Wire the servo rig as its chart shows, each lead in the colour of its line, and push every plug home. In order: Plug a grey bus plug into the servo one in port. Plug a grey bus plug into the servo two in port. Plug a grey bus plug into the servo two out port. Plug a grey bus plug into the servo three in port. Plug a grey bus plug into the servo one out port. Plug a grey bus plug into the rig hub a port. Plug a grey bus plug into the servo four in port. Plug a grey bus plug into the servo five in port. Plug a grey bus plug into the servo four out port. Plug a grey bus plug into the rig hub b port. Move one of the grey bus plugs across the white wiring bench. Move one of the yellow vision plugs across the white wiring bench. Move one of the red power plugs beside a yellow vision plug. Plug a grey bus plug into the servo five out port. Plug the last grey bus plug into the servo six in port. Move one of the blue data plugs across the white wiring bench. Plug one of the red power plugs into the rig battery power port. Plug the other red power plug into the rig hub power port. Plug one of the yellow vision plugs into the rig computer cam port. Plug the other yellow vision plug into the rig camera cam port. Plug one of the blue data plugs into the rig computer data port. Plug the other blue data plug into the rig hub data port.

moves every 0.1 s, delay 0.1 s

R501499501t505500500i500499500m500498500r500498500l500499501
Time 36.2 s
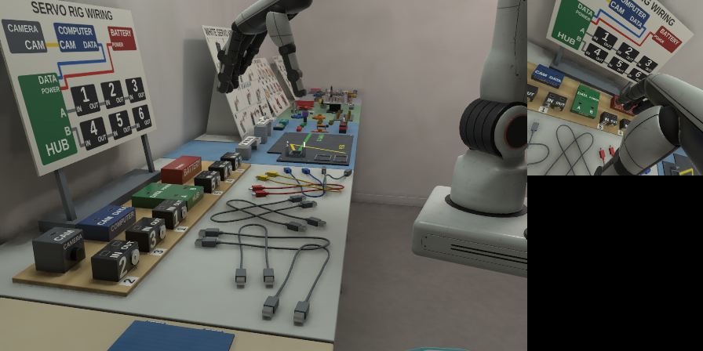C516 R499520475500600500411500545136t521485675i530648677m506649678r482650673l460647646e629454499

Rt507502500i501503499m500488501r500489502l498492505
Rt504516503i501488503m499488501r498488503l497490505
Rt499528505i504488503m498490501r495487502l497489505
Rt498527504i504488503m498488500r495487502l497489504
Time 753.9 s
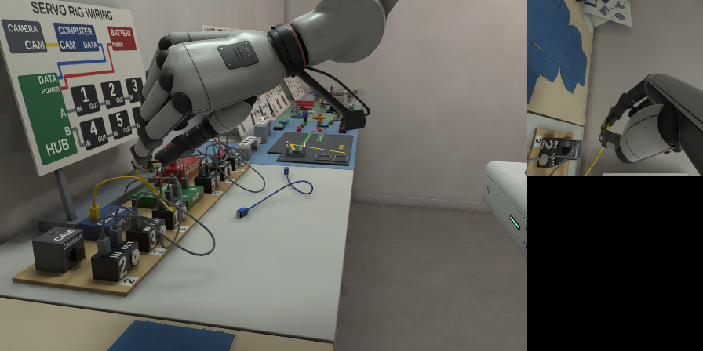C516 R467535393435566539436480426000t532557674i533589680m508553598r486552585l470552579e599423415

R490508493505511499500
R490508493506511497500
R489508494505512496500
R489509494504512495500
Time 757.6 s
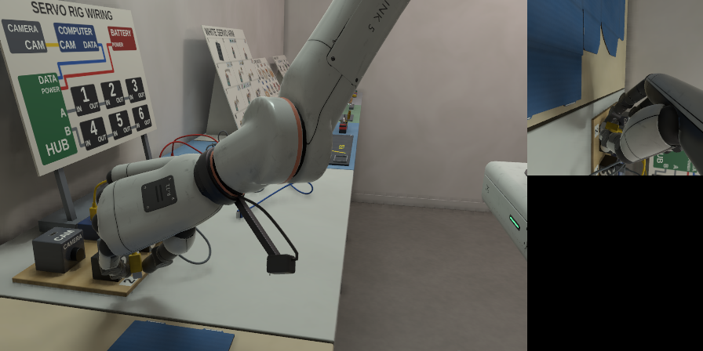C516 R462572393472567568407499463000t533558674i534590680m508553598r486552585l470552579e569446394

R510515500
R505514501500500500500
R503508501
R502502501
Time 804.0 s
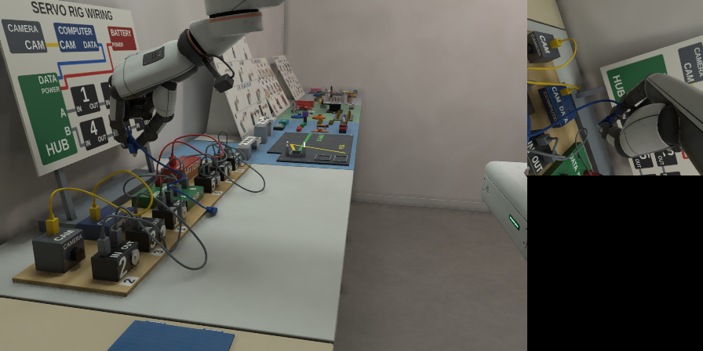C516 R443543460479585549403487480000t538568671i531593681m508553598r486552585l470552579e576434430

R480499487501516507500
R482504488500514507500
R488515492500510506500
R493527495501506504500
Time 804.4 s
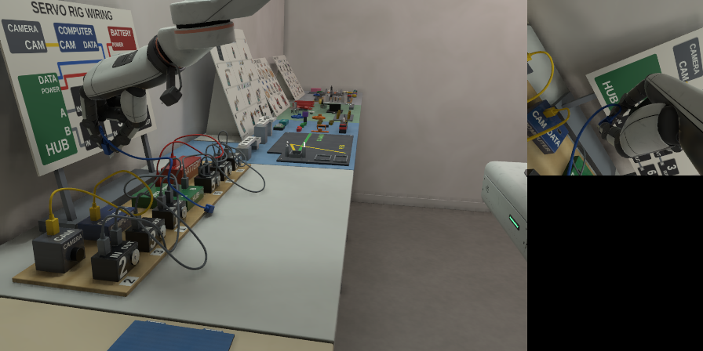C516 R434545454483583553403477505000t538568671i531593681m508553598r486552585l470552579e567442423

R497538498501503502500
R499543499
R500527500
R501509500
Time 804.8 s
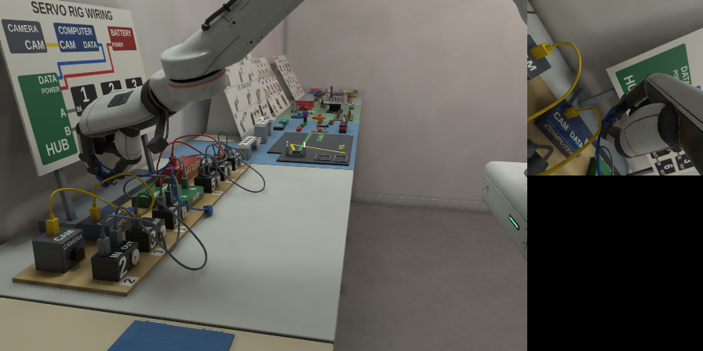C516 R433561453484583554403476508000t538568671i531593681m508553598r486552585l470552579e559450422

hold
hold
hold
hold
R502499501
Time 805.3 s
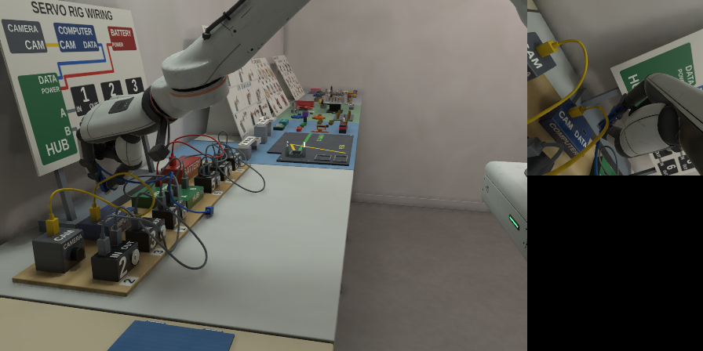C516 R433561453483583554403476507000t538568671i531593681m508553598r486552585l470552579e559450422

R502499502
hold
hold
hold
R501509500
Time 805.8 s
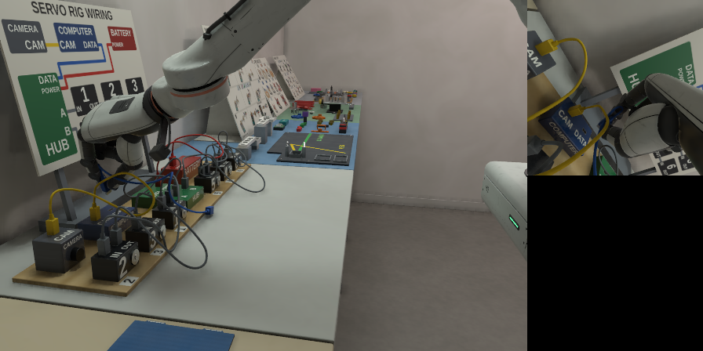C516 R433561454483583554403476507000t538568671i531593681m508553598r486552585l470552579e559449422

R501517501
R501513501
R501503501500499501500
hold
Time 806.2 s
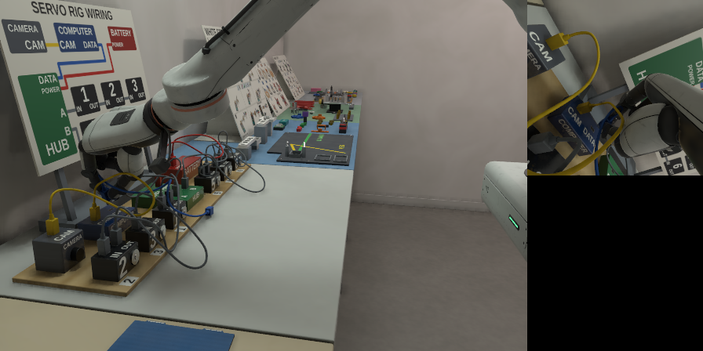C516 R433566454483583554403476507000t538568671i531593681m508553598r486552585l470552579e557452422

hold
R501499500
hold
R501499501499500499500
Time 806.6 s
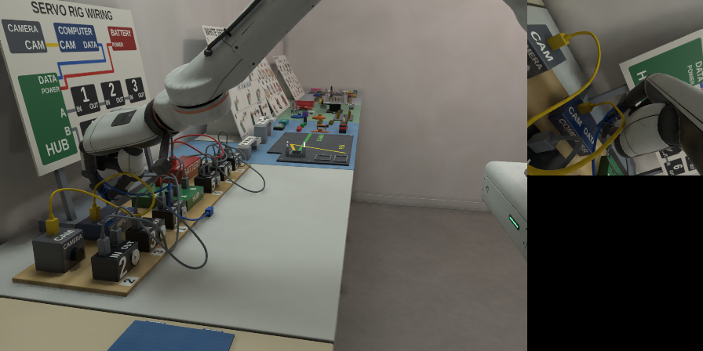C516 R433566454483583554403475506000t538568671i531593681m508553598r486552585l470552579e557452422

R501499503496499496500
R500499504493497495500
R500499505491496495500
R501499505490496496500
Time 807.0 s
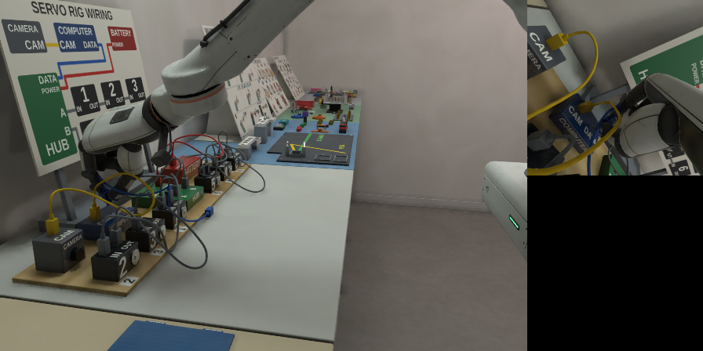C516 R433567454486587548402482505000t538568671i531593681m508553598r486552585l470552579e558451425

R501498505490495497500
R501499505489494498500
R501499506489493500500
R501499506490493502500
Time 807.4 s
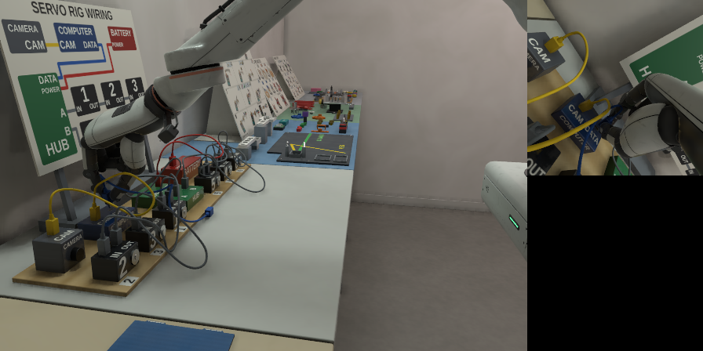C516 R433567455488593535401487501000t538568671i531593681m508553598r486552585l470552579e559450430

R503500505490494504500
R504501504491494504500
R504502504493495505500
R503502503495497505500
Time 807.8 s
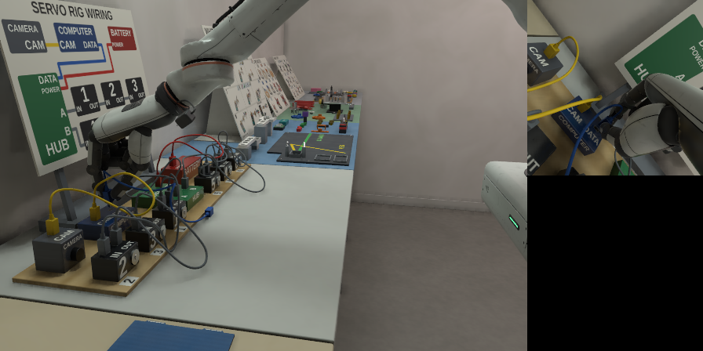C516 R433567456480596519402481492000t538568671i531593681m508553598r486552585l470552579e561450437

R503501503496498506500
R503501502497498506500
R503501503498498506500
hold
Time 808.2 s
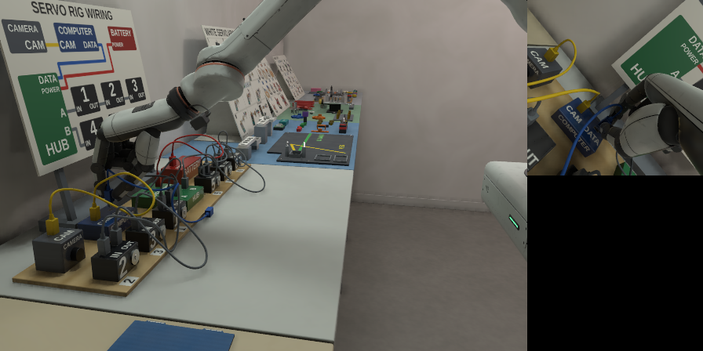C516 R433568457471595513404472489000t538568671i531593681m508553598r486552585l470552579e561449439

hold
R501499499499500500500
hold
hold
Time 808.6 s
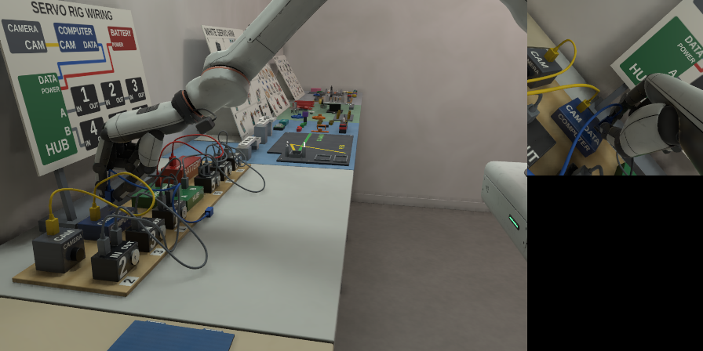C516 R433568457469594512405471489000t538568671i531593681m508553598r486552585l470552579e561450440

hold
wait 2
R501498500
hold
hold
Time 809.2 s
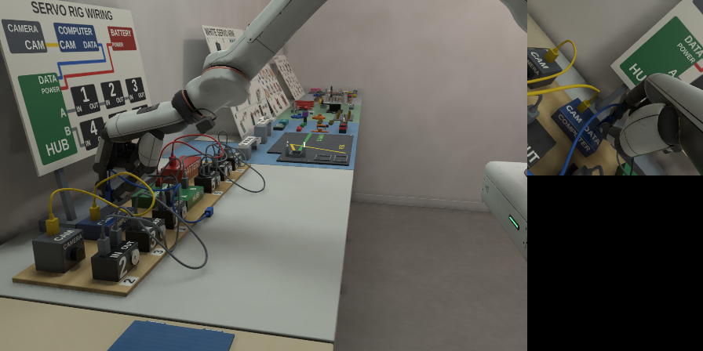C516 R433568457469594512405471489000t538568671i531593681m508553598r486552585l470552579e561450440

hold
R501502500500499501500
R501504500500498501500
hold
hold
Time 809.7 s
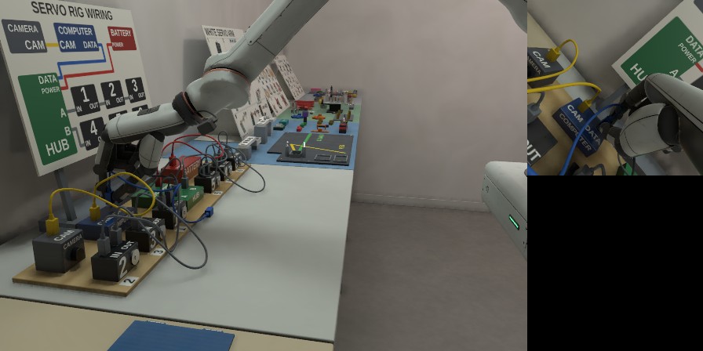C516 R433569457469594512405470488000t538568671i531593681m508553598r486552585l470552579e561450440

R501500500
R501502500
R501503500
R501503500
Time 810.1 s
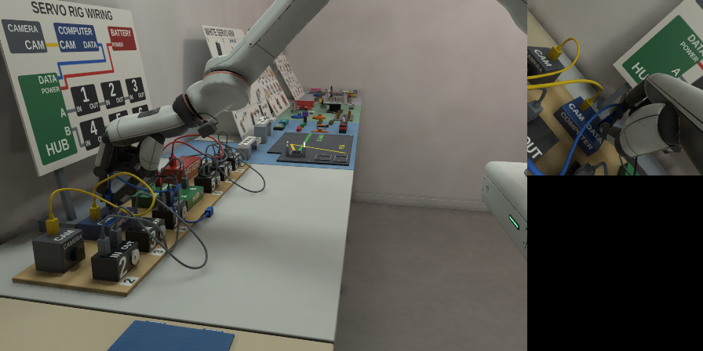C516 R433570457468594511405470487000t538568671i531593681m508553598r486552585l470552579e561451440

hold
hold
hold
R501503500
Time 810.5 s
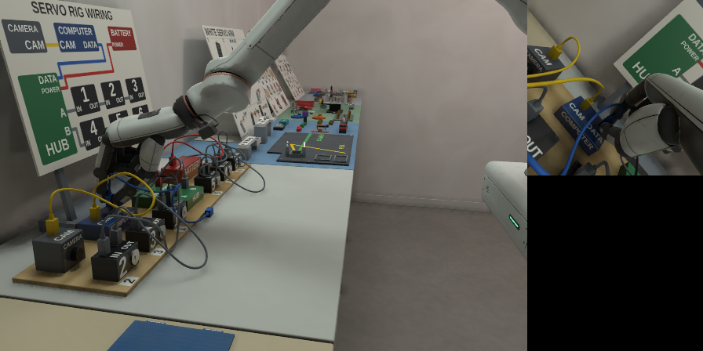C516 R433570457468594511406470487000t538568671i531593681m508553598r486552585l470552579e560451440

R501504500
R501504500
R502505500
hold
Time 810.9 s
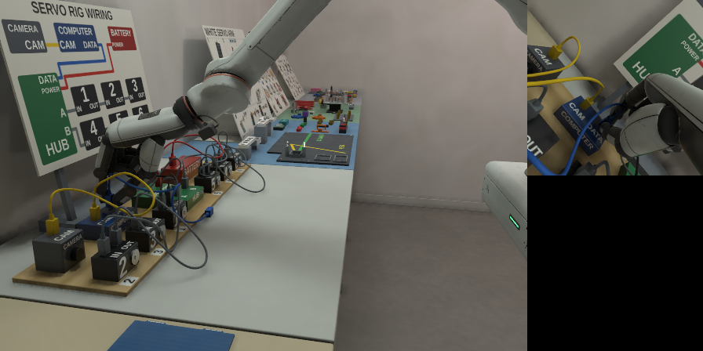C516 R433570457468594511406469487000t538568671i531593681m508553598r486552585l470552579e560451440

hold
R502504499500501499500
R502504498500503499500
R503504498501503499500
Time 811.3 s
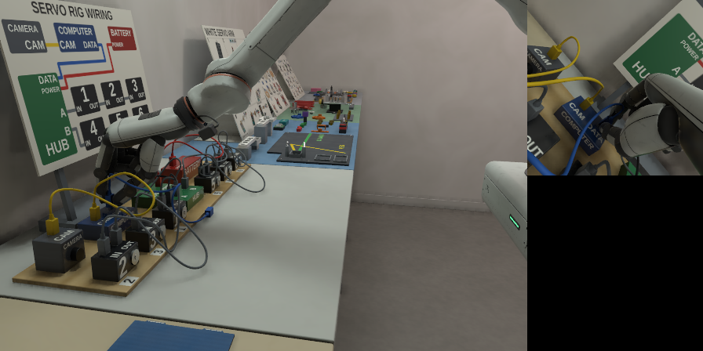C516 R433571457468594511405469490000t538568671i531593681m508553598r486552585l470552579e560451440

R503503498501503499500
R503503498
hold
hold
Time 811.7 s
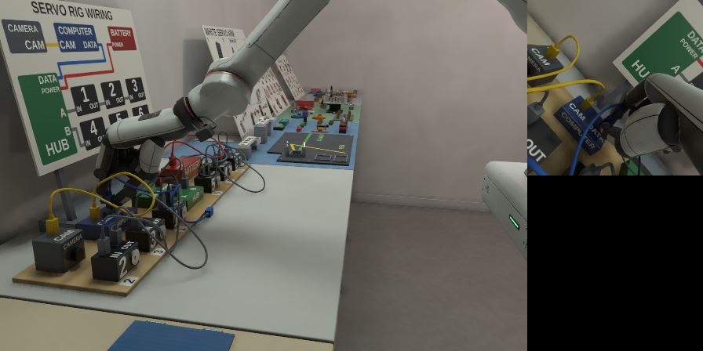C516 R434571457468594513405469492000t537568671i531593681m508553598r486552585l470552579e560451439

R502504499
R502505499
R502506498
R502506498
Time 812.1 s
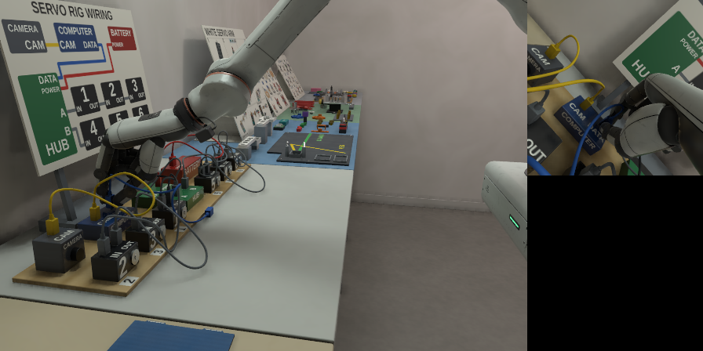C516 R434571457468594513405469492000t537568671i531593681m508553598r486552585l470552579e560451439

R502506498
R502506499
R502506499500500499500
hold
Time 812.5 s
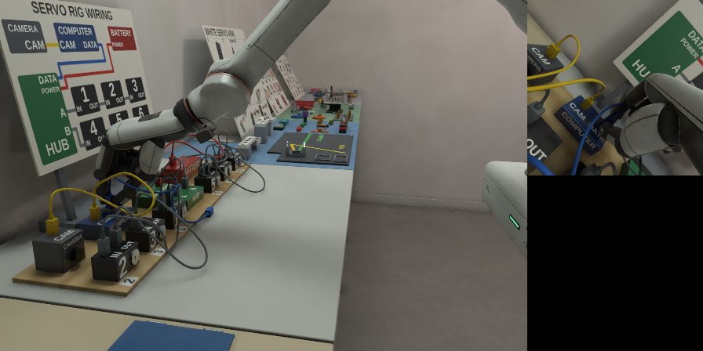C516 R433571457468594513405469492000t537569671i531593681m508553598r486552585l470552579e560451439

hold
R503507498
R503508498
R503509497
R503509497
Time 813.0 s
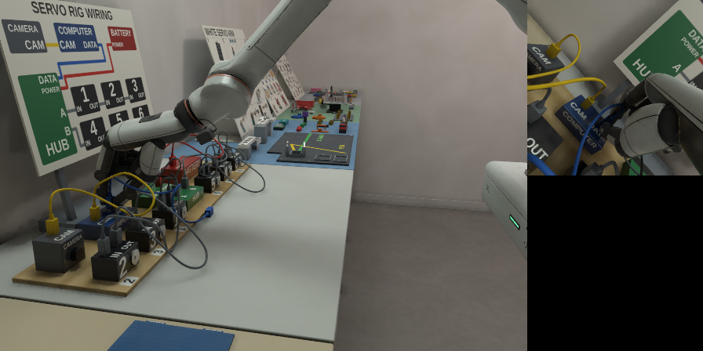C516 R434572457468594513405469492000t537569671i531594681m508553598r486552585l470552579e560451439

hold
hold
hold
R503503499
R503500499
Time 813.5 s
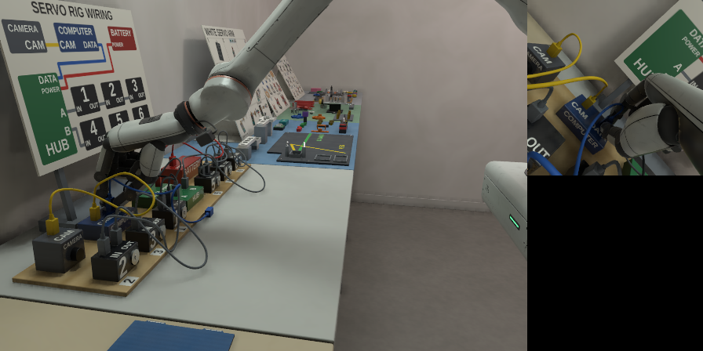C516 R434572457468594513405469492000t537569671i531594681m508553598r486552585l470552579e560451439

hold
hold
Rt497486505i498505500
Rt498484504i497505500
Rt499485503i497505500
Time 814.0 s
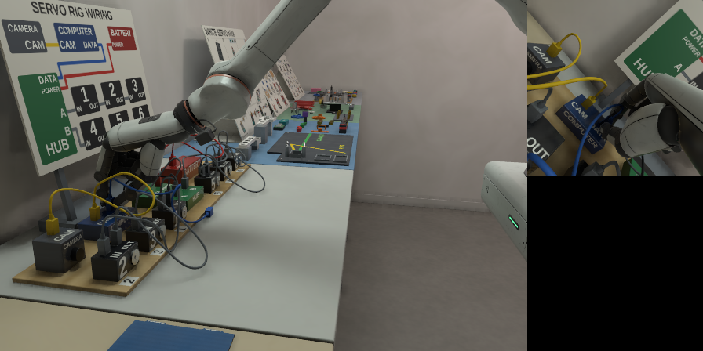C516 R434572457469594513405469492000t536567672i530596681m508553598r486552585l470552579e560451439

R502502500t500485502i499505499
Rt501482503i501505500
Rt501477505i502505500
Rt500474505i502501499
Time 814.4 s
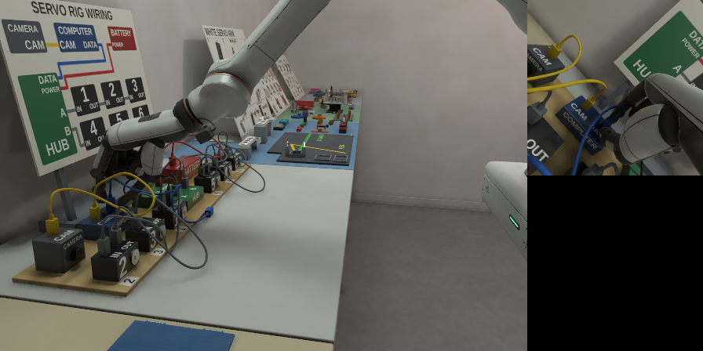C516 R434571457468594513405469492000t536557672i528602681m508553598r486552585l470552579e560451439

Rt499473506i501500499
Rt498475505i500498499
Rt497481505i500497499
Rt497485504
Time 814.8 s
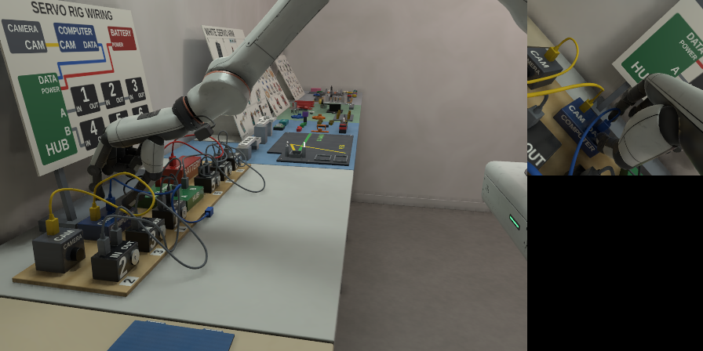C516 R433570457468594513405469492008t536548674i530602679m508553598r486552585l470552579e560451439

Rt497489504i500497499
R505506501t498493504
R504494501500499499500t498495503
R503478502t498496503
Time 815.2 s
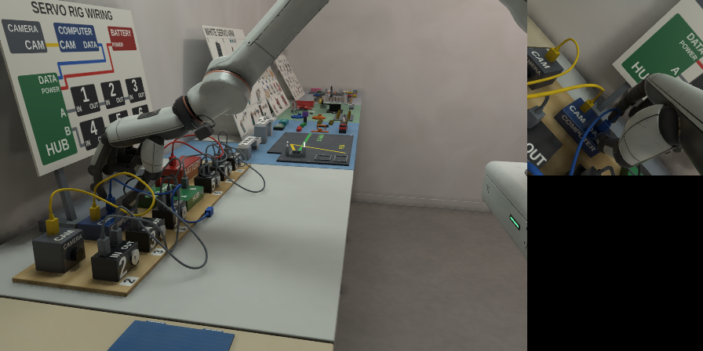C516 R434570456469594512405470492005t535550676i530599678m508553598r486552585l470552579e561450439

R502462501t499499501
R501454500500500500500t498502500
R504458500t497501499
R507463501500501500500
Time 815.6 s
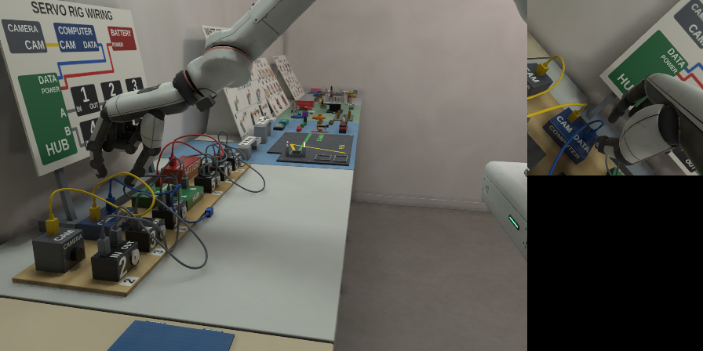C516 R434554457469594512405470492009t532546678i530599678m508553598r486552585l470552579e568442437

R516471502500501502500
R527480503499501503500t499499500
R534485503498502504500
R537486503499503505500
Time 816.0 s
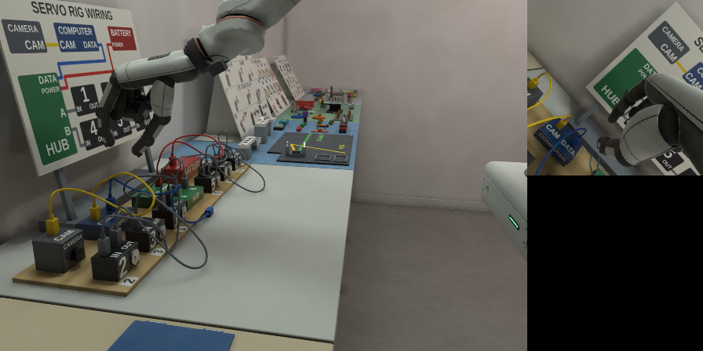C516 R442542458466593512406466493008t530546677i530599678m508553598r486552585l470552579e579433436

R538489503501504505500
R535494504503505504500
R532500506504506502500
R530510509505507500500
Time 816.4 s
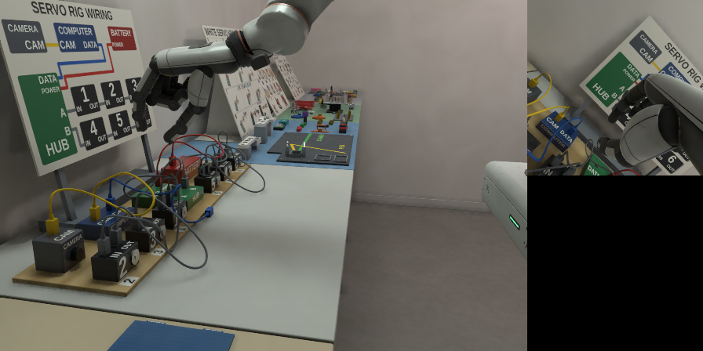C516 R455538460459590515409459498009t530546677i530599678m508553598r486552585l470552579e589427434

R529518512506508498500
R529522513508509496500
R528522513510510495500
R522525510511509493500
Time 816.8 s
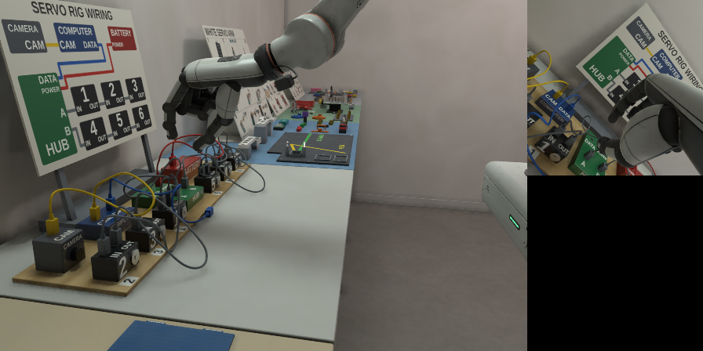C516 R469545466463588530409460506009t530546677i530599678m508553598r486552585l470552579e592425432

R514531506512508491500
R506534502512508489500
R501535500512507488500
R499530498510505489500
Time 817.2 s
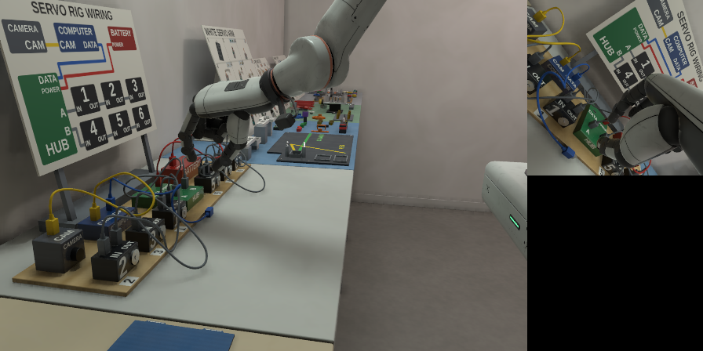C516 R474558470479585548405470512009t530546677i530599678m508553598r486552585l470552579e582430430

R500522498507504491500
R501513499504503494500
hold
hold
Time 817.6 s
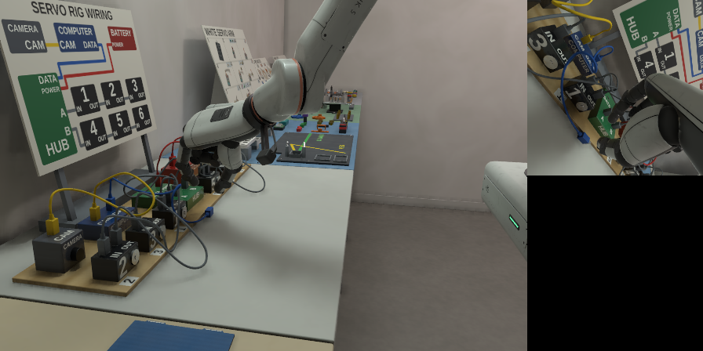C516 R475566469491583556403480514009t530546677i530599678m508553598r486552585l470552579e576434428

hold
Ri501495501
Ri502495501
Ri501495500
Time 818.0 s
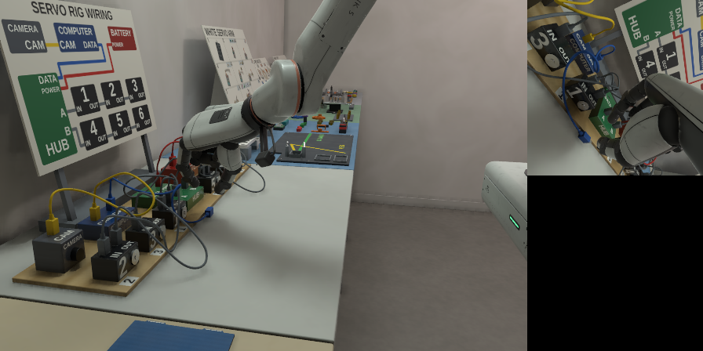C516 R475567469491582556403480514007t530546677i531595679m508553598r486552585l470552579e576435428

Ri500495500
Ri500495500
Ri500495500
Ri500495500
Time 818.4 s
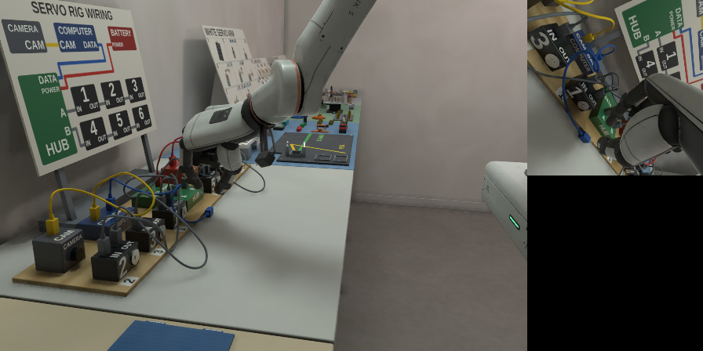C516 R475567469491582556403480514004t530545677i531589679m508553598r486552585l470552579e575435428

Ri499495500
Ri499495500
Ri499495500
Ri500494499
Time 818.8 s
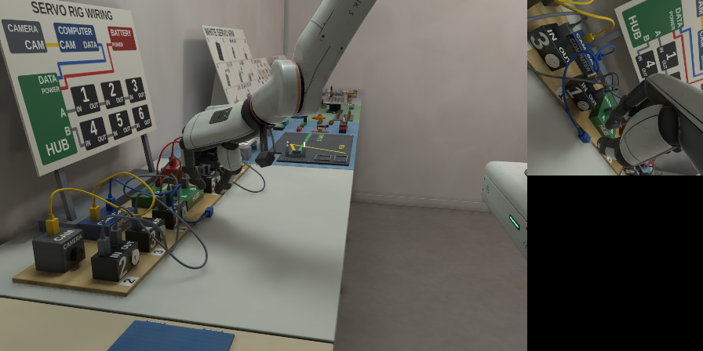C516 R475567469491582556403480514001t530545677i530584679m508553598r486552585l470552579e575435428

Ri500494499
hold
hold
hold
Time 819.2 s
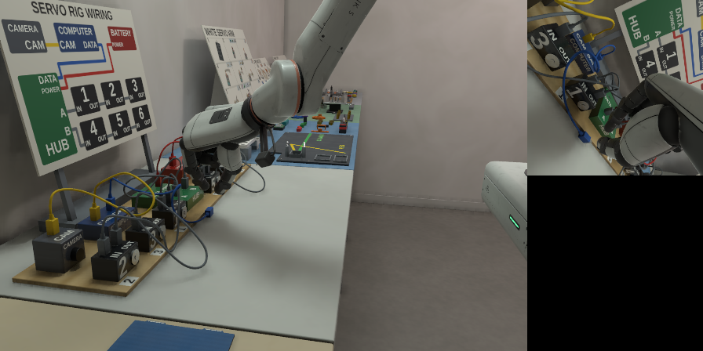C516 R475567469491582556403480514000t530545677i530577678m508553598r486552585l470552579e575435428

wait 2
Ri499505501
hold
Ri500505500
Ri500505500
Ri501505500
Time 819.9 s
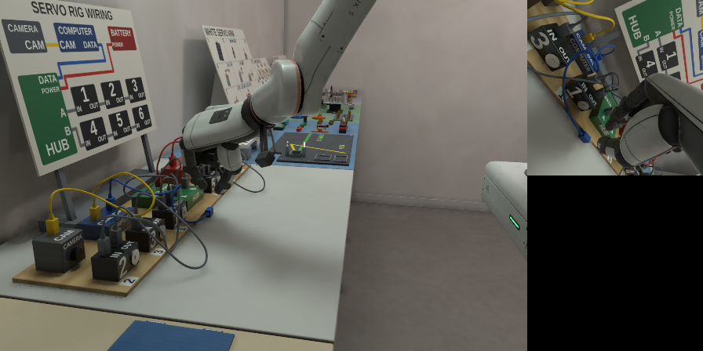C516 R475567469491582556403480514001t530546677i530583679m508553598r486552585l470552579e575435428

hold
Ri500501499
hold
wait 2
R500513503
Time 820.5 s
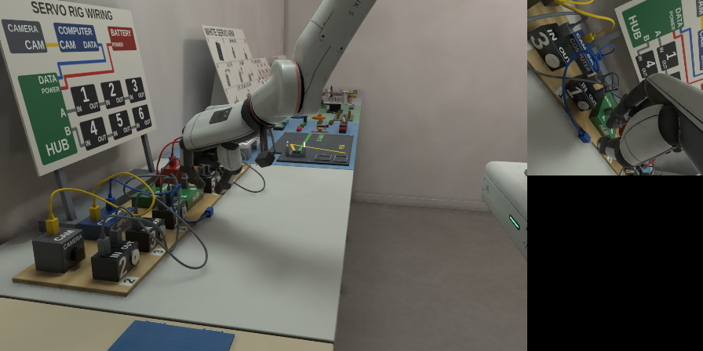C516 R475567469491582556403480514003t530545677i530586678m508553598r486552585l470552579e575435428

R499526506500501500500
R499529506
R500521503
R501511500
